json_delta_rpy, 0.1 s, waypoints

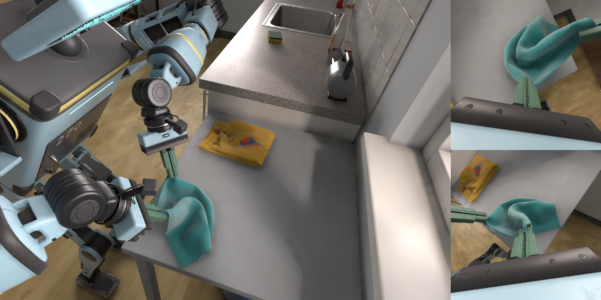R 455 -191 915, 33 54 -78, 72 -67 -16, 3. L 418 -51 896, 33 -26 -91, -62 -79 0, 2. Base. Camera 662 -496 1437, -18 72 -67, 95 31 8

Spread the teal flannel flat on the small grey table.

{"right": {"position": {"x": 5.8, "y": 0.9, "z": 14.2}, "rotation": {"roll": 1.4, "pitch": 1.4, "yaw": -1.1}, "grip": 0.00}, "left": {"position": {"x": 6.4, "y": 5.9, "z": 15.8}, "rotation": {"roll": -0.7, "pitch": -0.5, "yaw": -0.6}, "grip": 0.01}, "base": {"forward": 0.6, "left": 0.7, "turn_left": 0.0}}
